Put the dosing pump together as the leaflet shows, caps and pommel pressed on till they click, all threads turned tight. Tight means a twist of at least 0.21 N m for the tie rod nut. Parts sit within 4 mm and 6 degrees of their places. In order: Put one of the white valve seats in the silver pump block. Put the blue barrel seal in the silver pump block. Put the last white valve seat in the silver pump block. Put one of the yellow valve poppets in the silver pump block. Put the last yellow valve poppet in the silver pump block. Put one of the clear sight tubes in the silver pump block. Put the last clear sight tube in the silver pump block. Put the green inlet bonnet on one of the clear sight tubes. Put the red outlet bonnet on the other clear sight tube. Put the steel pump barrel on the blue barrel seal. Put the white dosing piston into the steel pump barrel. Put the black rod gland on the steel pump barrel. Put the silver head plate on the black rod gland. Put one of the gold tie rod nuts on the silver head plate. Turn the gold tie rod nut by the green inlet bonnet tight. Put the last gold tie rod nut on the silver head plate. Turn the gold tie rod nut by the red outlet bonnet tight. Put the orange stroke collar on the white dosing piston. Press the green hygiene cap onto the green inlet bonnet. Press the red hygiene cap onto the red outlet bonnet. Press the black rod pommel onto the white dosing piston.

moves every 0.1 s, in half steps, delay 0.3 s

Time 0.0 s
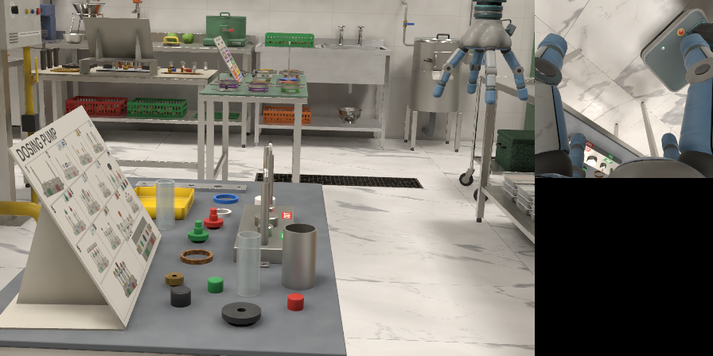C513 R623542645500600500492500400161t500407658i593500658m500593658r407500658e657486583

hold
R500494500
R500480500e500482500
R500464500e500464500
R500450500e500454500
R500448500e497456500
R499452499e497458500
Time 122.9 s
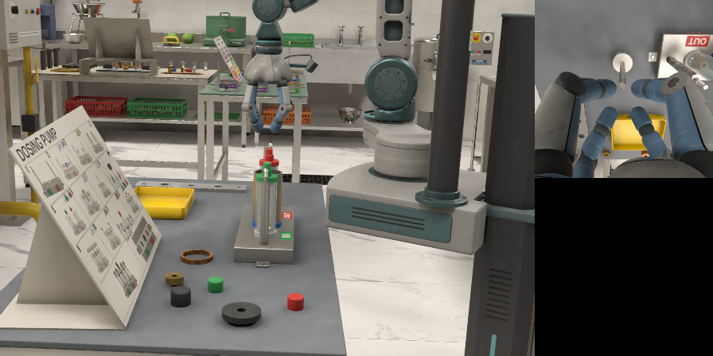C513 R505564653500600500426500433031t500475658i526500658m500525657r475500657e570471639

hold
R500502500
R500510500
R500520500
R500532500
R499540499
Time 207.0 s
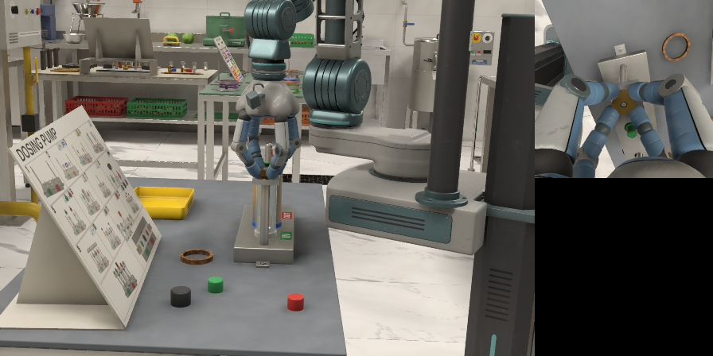C513 R503569564500600500457499590023t500479657i521500656m500522657r478500657e538471618

hold
hold
Rt500510495i486500493m499484492r515500492
Rt500503499i495500498m500494498r505500498
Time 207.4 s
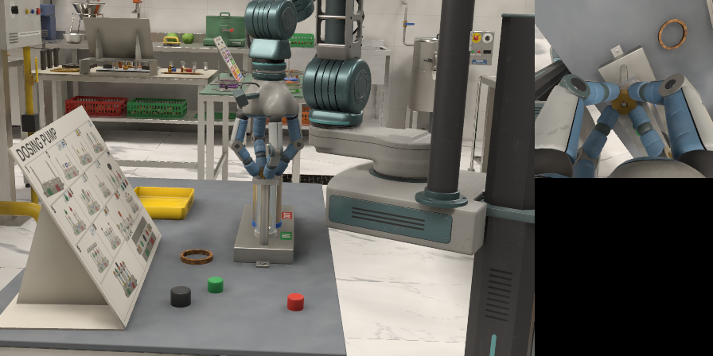C513 R503569564499600500475500597023t500479657i521500656m500522657r478500656e539471618

Rt500499500i501500500m500501500r499500500
Rt500497500i503500500m500503500r497500500
Rt500495500i505500500m500505500r495500500
Rt500493500i507500500m500505499r494500500
Rt500495500i504500501m500504500
Rm500502500r498500501
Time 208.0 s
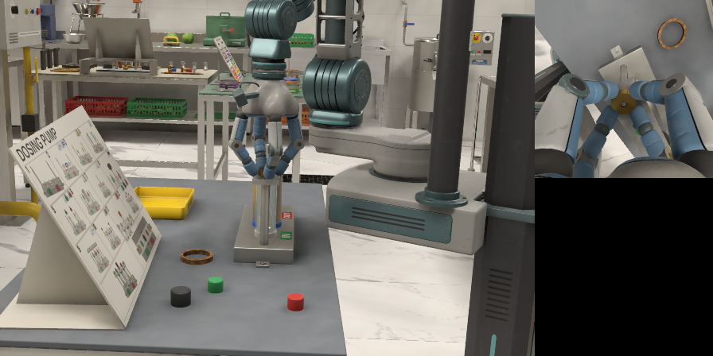C513 R503569564499600500475500597029t500477657i523500657m500524658r476500657e539471618

R500498500t500499500i502500500m500502500r499500500
R500488500
R499474501i501500500m500501500
R498458504
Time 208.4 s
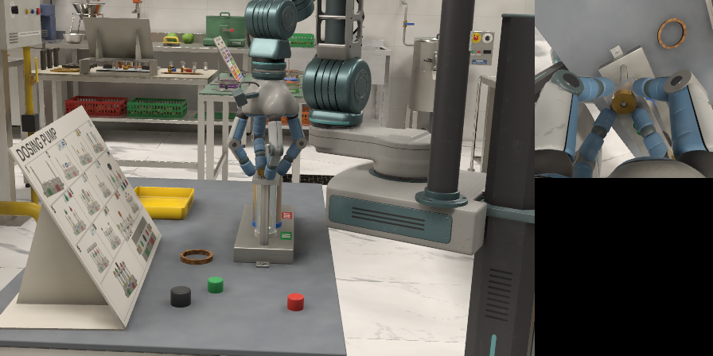C513 R503569564499600500475500597038t500471657i528500658m500528657r471500657e539471618

R493450510500496500500
R476460530501486499500
R459480552501476499500
R445504570500468500500
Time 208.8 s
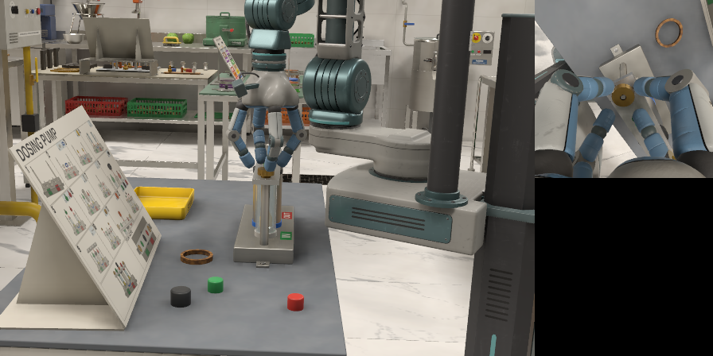C513 R503563564499600500475500597040t500471657i529500657m500530657r471500657e540471620

R441522580500464500500
R438530583500464500500
R436530581500464500500
R436530581501464501500
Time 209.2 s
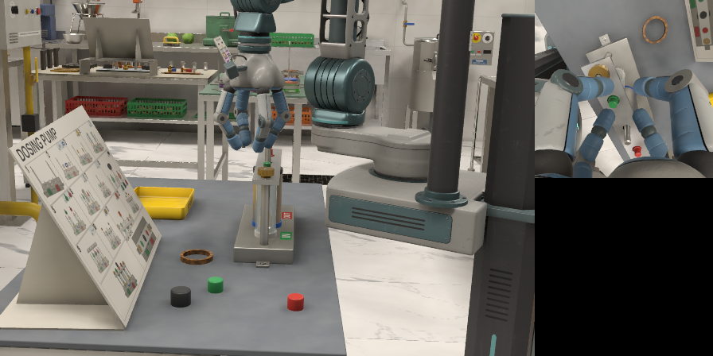C513 R493559576500600499457500590040t500471657i529500657m500530657r471500657e543471624

R436530581501462501500
R436530581501462501500
R436528581501464501500
R436528581500464503500
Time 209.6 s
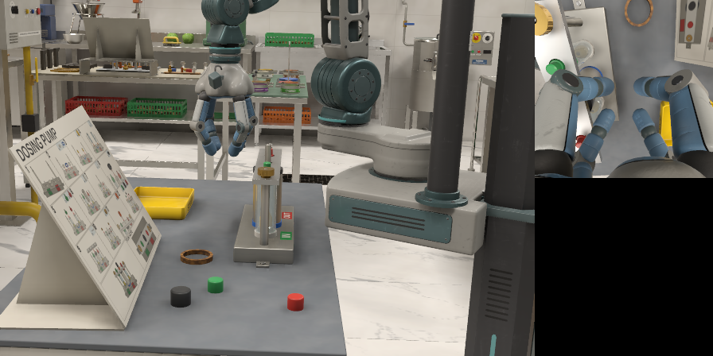C513 R480566594501600499434501575040t500471657i529500657m500530657r470500657e537472624

R438530580500462503500
R436530581501462501500
R436530581501464501500
R436530581501464501500
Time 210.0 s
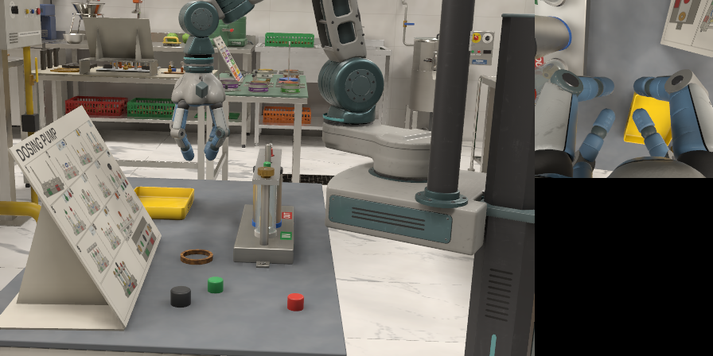C513 R466572612501600499416501555040t500471657i529500657m500530657r470500657e527475626

R438528580501464501500
R438528580501462501500e447542534
R435530580501462501500
R436530581500464503500
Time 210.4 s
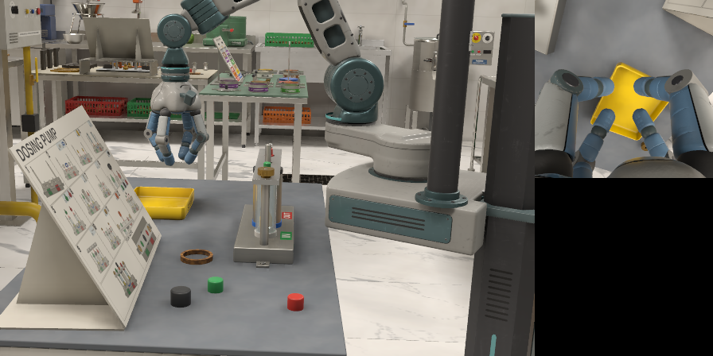C513 R453579629501600499405501530040t500471657i529500657m500530657r470500657e515481631

R437530579500464503500
R437530579501462501500
R437528579501462501500
R438528574501466501500
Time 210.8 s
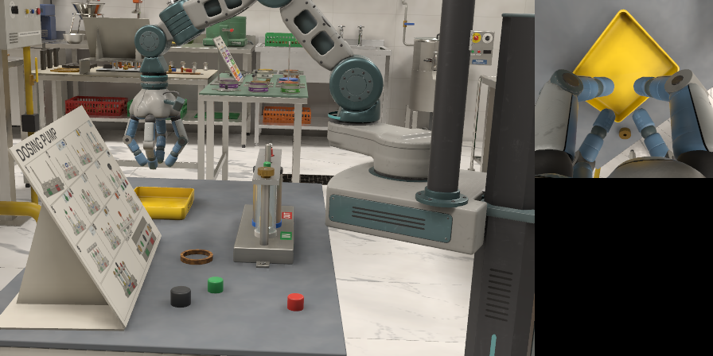C513 R440585647501600499400501503040t500471657i529500657m500530657r470500657e503492639

R443526567501468501500
R450522555501474501500
R459516544501478501500
R469512532503484503500
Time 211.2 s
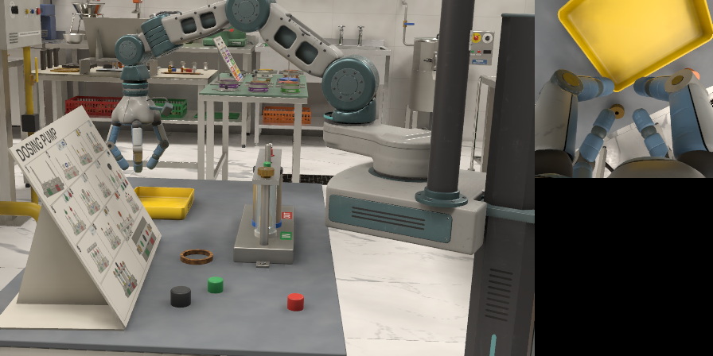C513 R427591664501600499403501477040t500471657i529500657m500530657r470500657e491506646

R478508520503490503500
R488504511501494501500
hold
hold
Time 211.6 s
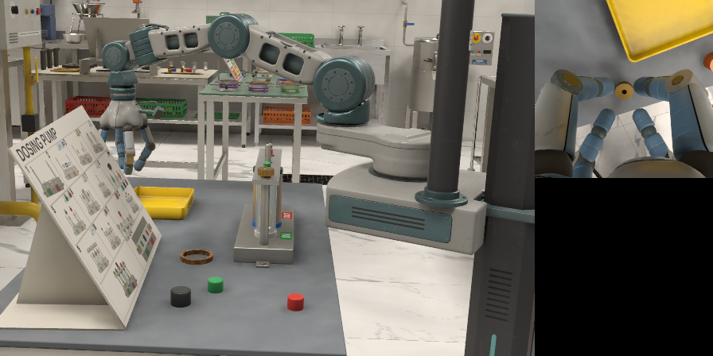C513 R419595673501600500407501463040t500471657i529500657m500530657r470500657e485517648

hold
R499508499
R497520497
R497532497
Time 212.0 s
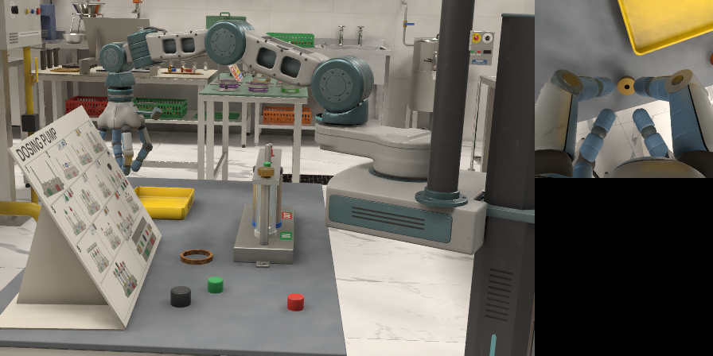C513 R418595674501600500408501461040t500471657i529500657m500530657r470500657e484518648

R497540497
R497542497
R496538498500500503500
R496530498
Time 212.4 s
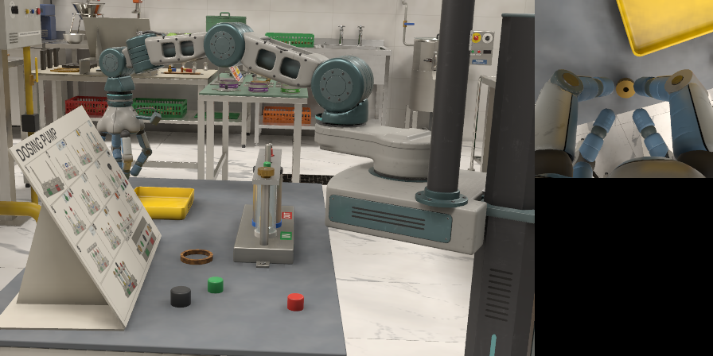C513 R418599673501600500408501461040t500471657i529500657m500530657r470500657e484520648

R499520499
R499510499
hold
hold
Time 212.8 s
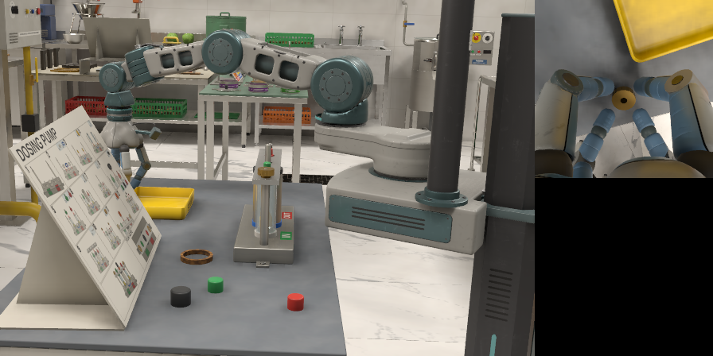C513 R417607673500600500408500461040t500471657i529500657m500530657r470500657e483524648

Rt500505500i495500500m500495500r504500500
hold
Rt500505500i495500500m500495500
Rt500505500i495500500m500495500r504500500
Rt500505500i495500500m500495500r504500500
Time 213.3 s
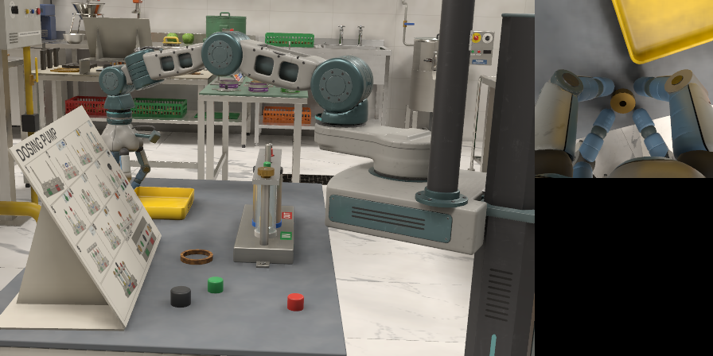C513 R417608673500600500408500461036t500473658i527500657m500528657r472500657e483524648

Rt500505500i495500500m500495500
Rt500502499i499500499m500498499r501500500
Rt500506497i492500496m500492496r507500497
Rt500510494i486500492m500485492r514500493
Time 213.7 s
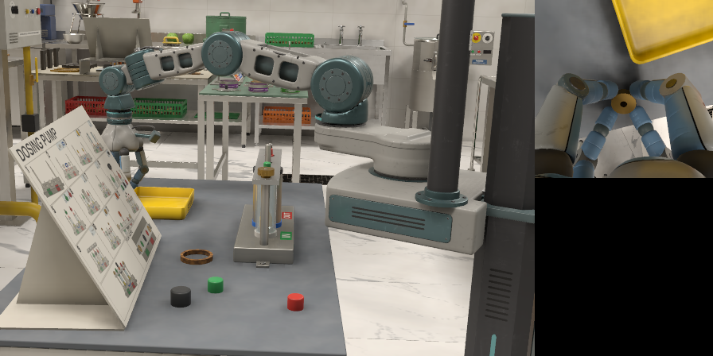C513 R417608673500600500408500461027t500478658i522500658m500523658r476500657e483524648

Rt500513494i482500491m500480490r518500491
hold
Rt500511495
hold
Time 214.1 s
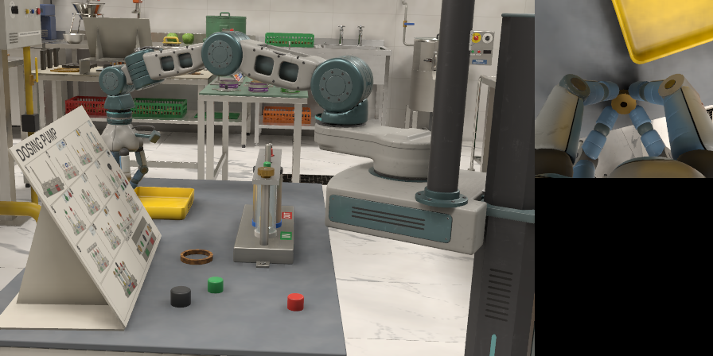C513 R417608673500600500408500461024t500479657i521500657m500522657r477500657e483524648

hold
R500486500
R500472500
R503454500500498500500
R506442497500496500500
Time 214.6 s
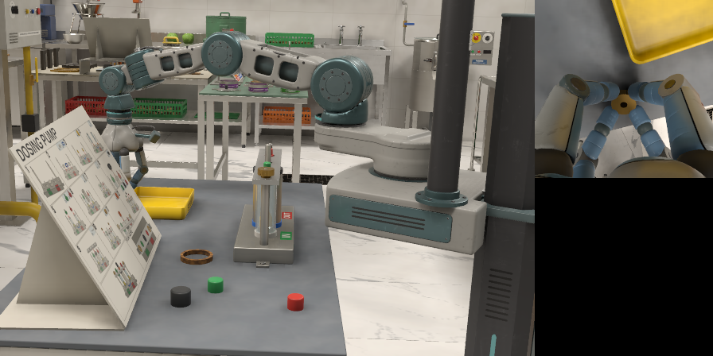C513 R417608673500600500408500461024t500479657i521500657m500522657r477500656e483524648

R519436491500486500500e524454502
R533440483499474499500
R543456479499468499500
R545472475500464500500
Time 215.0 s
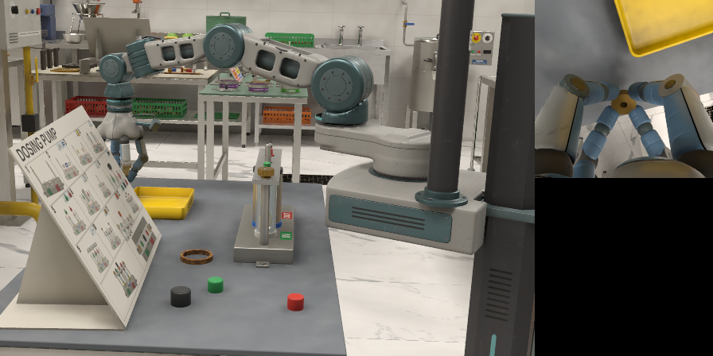C513 R418598672499600500409499459024t500479657i520500657m500522657r477500656e486516648

R548482472500462500500
R550482475499462499500
R550480475499462499500
R548480475499462499500
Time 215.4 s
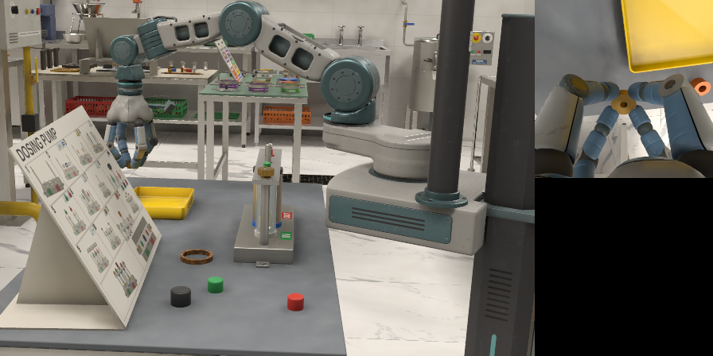C513 R427590667499600500422499438024t500479657i520500657m500522657r477500656e495504647

R549480473500462497500
R548482475500462497500
R548482475500462500500
R548480475500462500500
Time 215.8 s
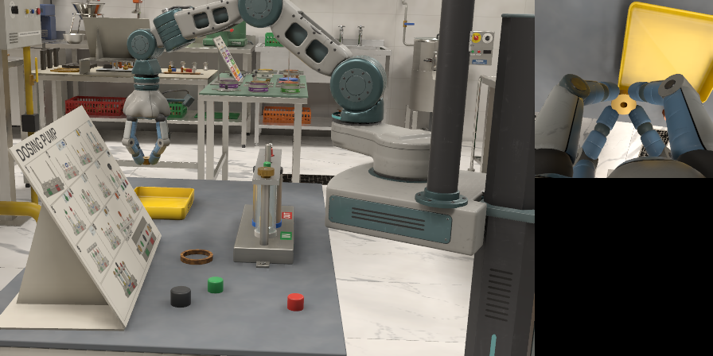C513 R436586663499600500440499420024t500479657i520500657m500522657r477500656e503497646

R549480473499462499500
R546482473499462499500
R548482475499462499500
R550480475499462499500
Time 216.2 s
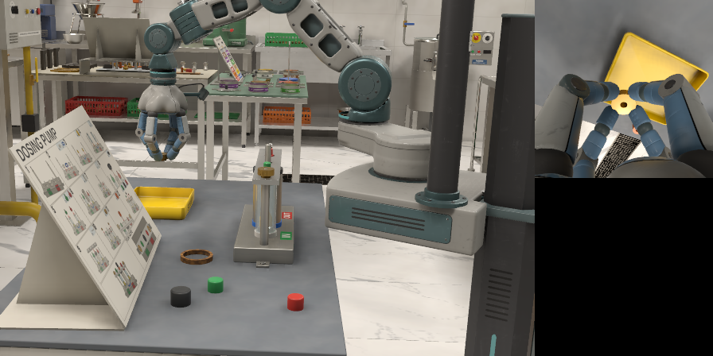C513 R448582656499600500468500405024t500479657i521500657m500522657r477500656e515488644

R549480473499462499500
R548482475500462500500i484500493
R548482475500462500500
R548480475500462497500
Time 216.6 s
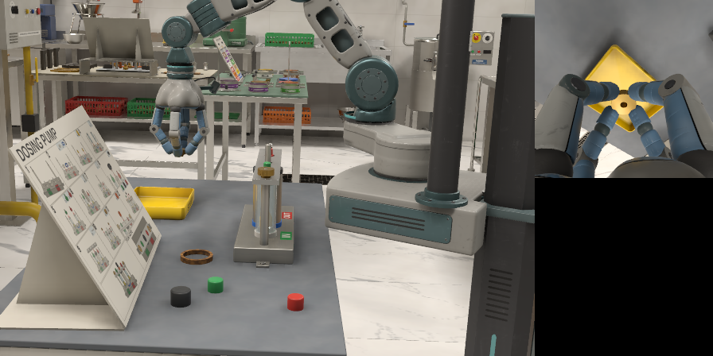C513 R458578651499600500496500400024t500479657i521500657m500522657r477500656e525482642

R548480475500462497500
R548482475500462500500
R549482473500462500500
R549482473499462499500
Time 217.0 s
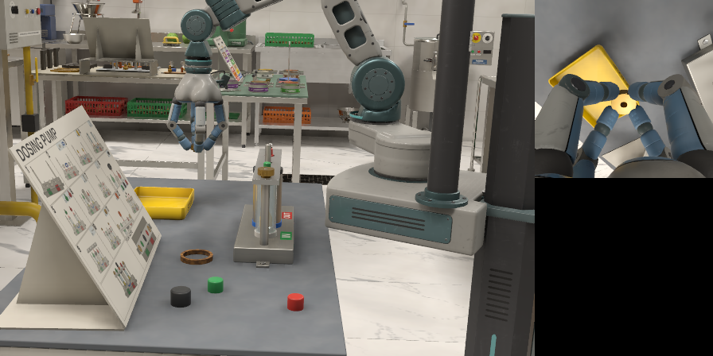C513 R468574645500600500524500403024t500479657i521500657m500522657r477500656e535478640

R548482475499462499500
R548482475499462499500
R548480475500464500500
R548480475500464500500
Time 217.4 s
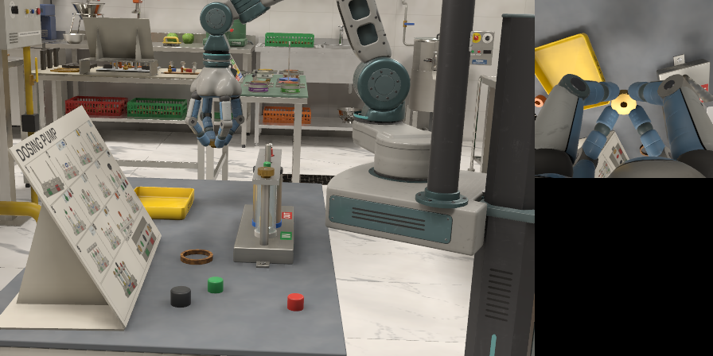C513 R479570640499600500551500414024t500479657i521500657m500522657r477500656e546474639

R548482475499462499500
R548482475500462497500
R548482475500462497500
R548482475500462500500
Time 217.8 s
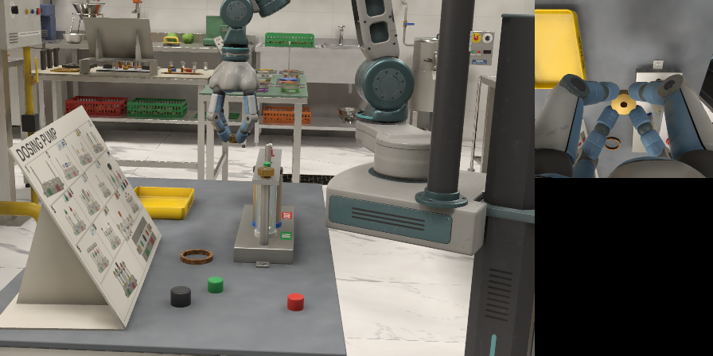C513 R489566634499600500573501431024t500479657i521500657m500522657r477500656e557472638

R546482476500464500500
R542484477499468499500
R533490480499472499500
R526498487499478499500
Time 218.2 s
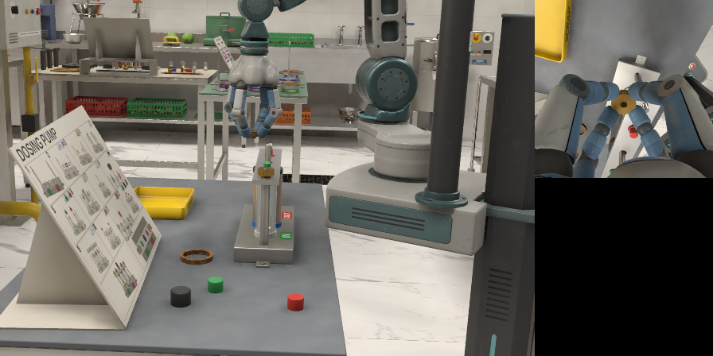C513 R499562629499600500589501455024t500479657i521500657m500522657r477500656e568471639

R517508492499488499500
R506518497
R501514499
R500506500500500500500
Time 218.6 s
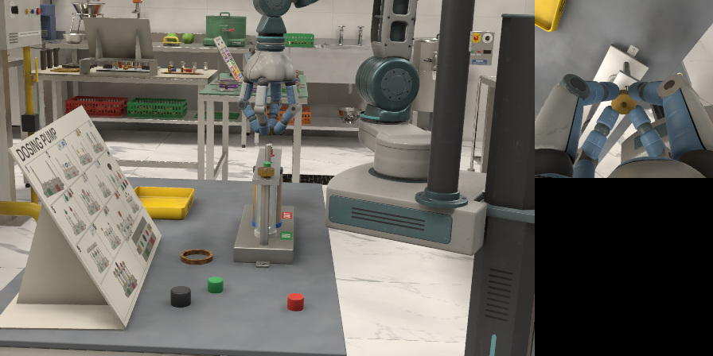C513 R505561625500600500596500471024t500479657i521500657m500522657r477500656e572471639

R500500500
hold
hold
hold
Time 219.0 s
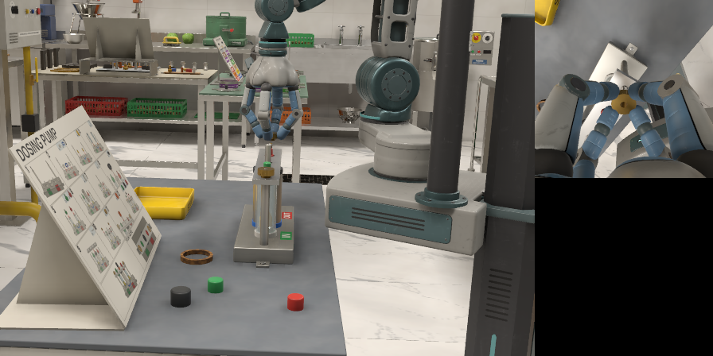C513 R506563625500600499596500473024t500479657i521500657m500522657r478500656e572471639

R500500500
R500502500
R500506503
R500508503
R500508500
R500510500
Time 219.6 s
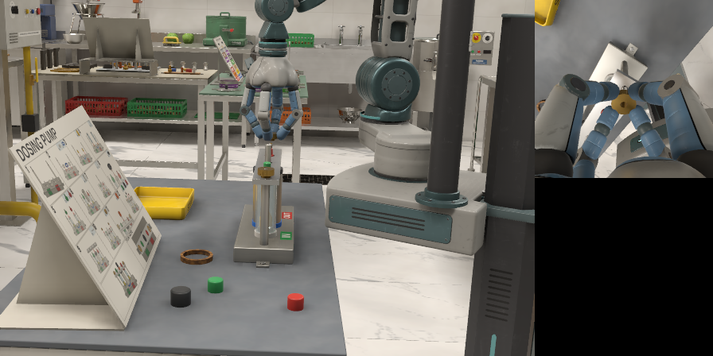C513 R506564625500600499596500473024t500479657i521500657m500522657r478500656e572471639

R500510500
R500508500
R500508500
R500510500
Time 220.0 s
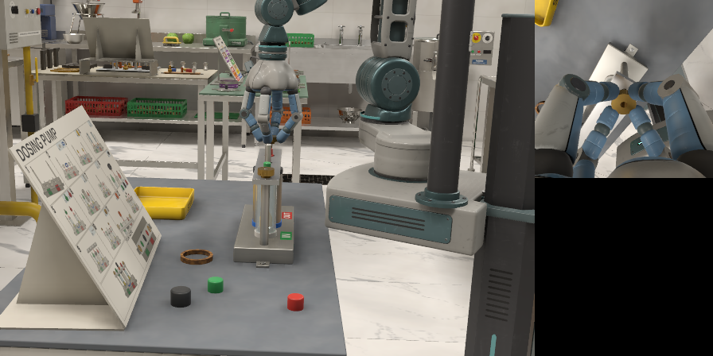C513 R506566625500600499596500473024t500479657i521500657m500522657r478500656e571471639

R500508500
R500504500
R500504500i484501492m499481490r516501492
hold
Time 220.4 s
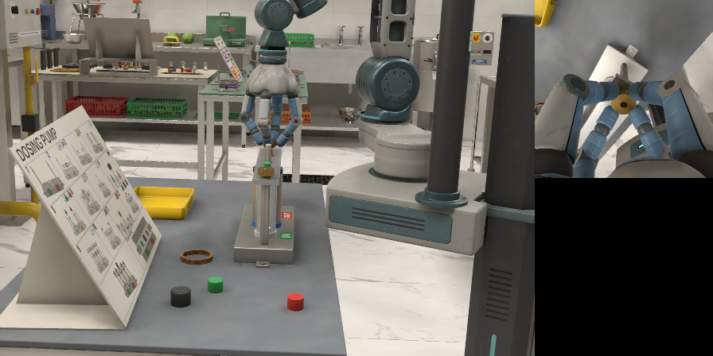C513 R506568625500600499596500473024t500479657i521500657m500522657r478500656e570471639

R500500500
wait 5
R500500500500514500500
R500500500500554500500
R499502499500592500500
R499502499500610500500
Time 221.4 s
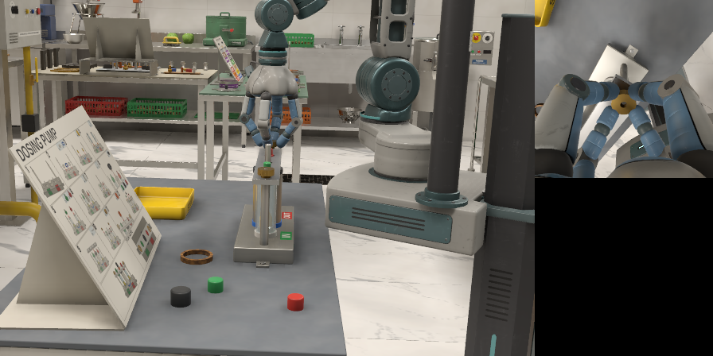C513 R506568625500600499596500471024t500479657i521500657m500522657r478500656e570471639

R499500499500614500500
R499500499500614500500
R499502499500612500500
R497500500500612500500
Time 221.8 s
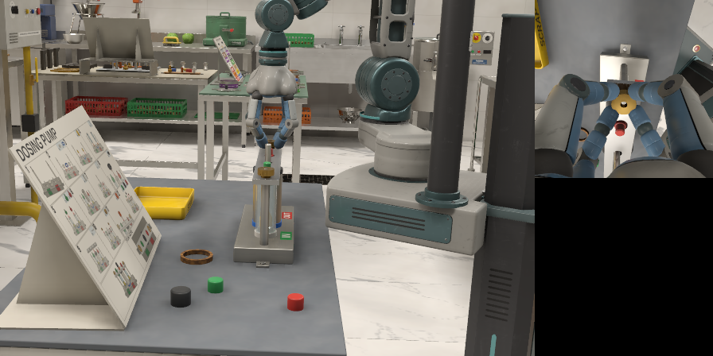C513 R506568625500600500558500418024t500479657i521500657m500522657r478500656e570471639

R497500500500614500500
R497500500500614500500i483501491m499481490r516501492
R497500500500612500500i483501491m499481490r516501492
R497502500500612500500i483501491m499481490r516501492
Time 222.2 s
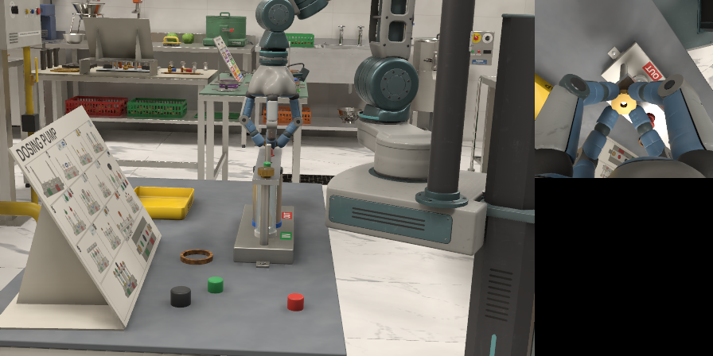C513 R507568625500600500478500402024t500479657i521500657m500522657r478500656e570471639

R499500501501614501500i483501491m499481490r516501492
R499500501501614501500i484501492m499481491r516501493
R497502503499612501500
R497502503499612501500
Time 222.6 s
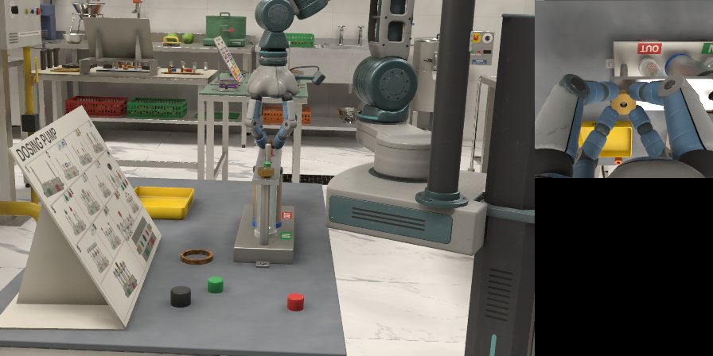C513 R507568625500600500413500451024t500479657i521500657m500522657r478500656e570471639

R499502501500614500500
R499502501500614500500
R500500503500614500500
R500500503500614500500
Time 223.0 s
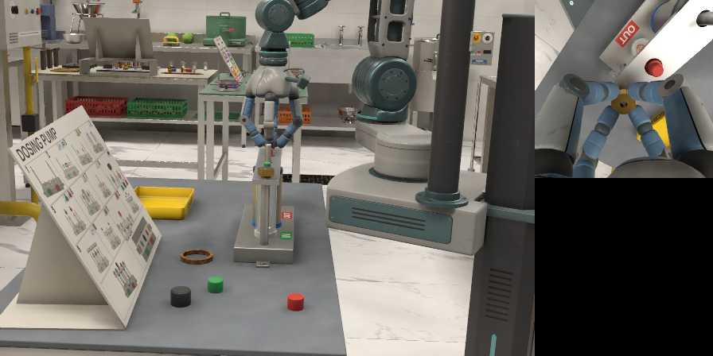C513 R506568625500600500405500531024t500479657i521500657m500522657r478500656e570471639

R500502503500612500500
R500502503500612500500
R500502503500614500500
R500502503500614500500
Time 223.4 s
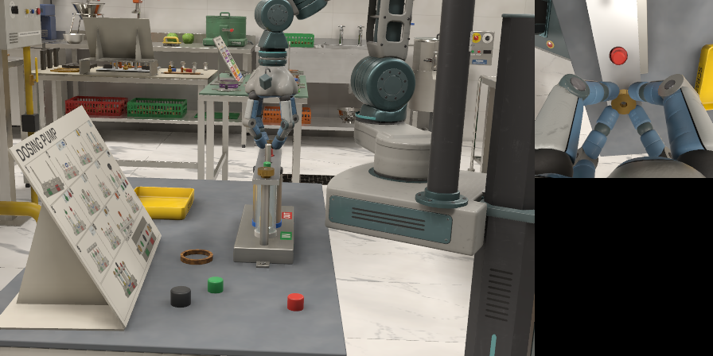C513 R506568625500600500460500591024t500479657i521500657m500522657r478500657e569471639

R501500501500612500500
R501502501500612500500
R501502501500600500500
R501502501500558500500
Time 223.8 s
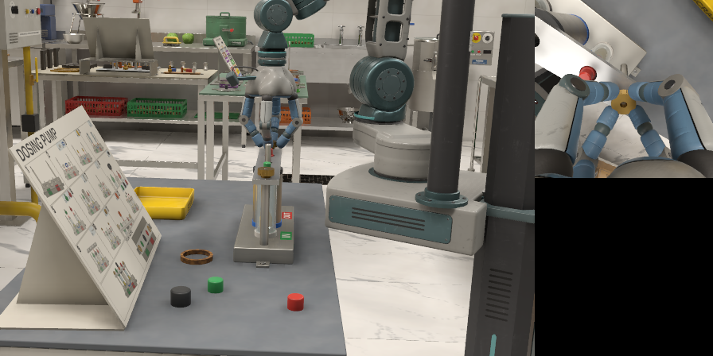C513 R506568625500600500531500595024t500479657i521500657m500522657r478500657e569471639

hold
R500502500500502500500
hold
hold
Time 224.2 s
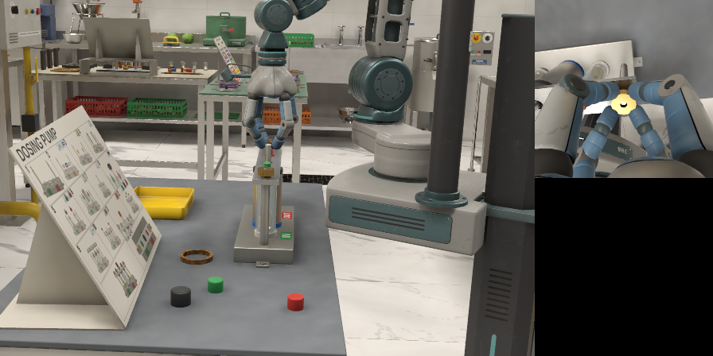C513 R506568625500600499583500555024t500479657i521500657m500522657r478500657e570471639

R500500500500500500500
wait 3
Rt500508497i488501494m499486493r512501494
Rt500503499i496500498m500495498r504500498
Rt500499500i501500500m500501500r499500500
Rt500497500i503500500m500503500r497500500
Rt500495500i505500500m500505500r495500500
hold
Rt500497500i504500500r498500500
